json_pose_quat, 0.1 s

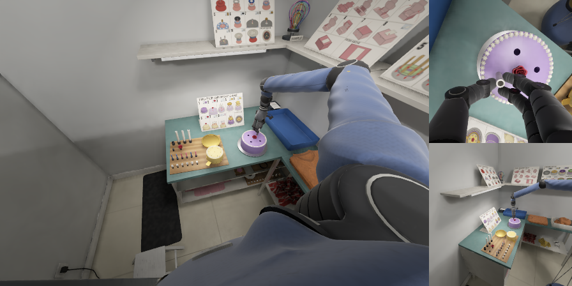R 721 -760 143, -7 8 -99, -24 97 9, 5, tips 0 -18 177, 15 13 179, -15 5 176. Base. Camera 128 -49 907, 60 -32 -73, -48 -88 0
{"arm": {"position": [0.721, -0.760, 0.143], "rotation": [0.033, 0.120, -0.991, -0.043], "gripper": 0.005, "thumb": [0.000, -0.018, 0.177], "index": [0.015, 0.013, 0.179], "middle": [-0.015, 0.005, 0.176]}, "base": [0.000, 0.000, 0.000]}

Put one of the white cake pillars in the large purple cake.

{"arm": {"position": [0.722, -0.760, 0.144], "gripper": 0.010, "thumb": [0.000, -0.021, 0.177], "index": [0.015, 0.016, 0.179], "middle": [-0.015, 0.008, 0.176]}}
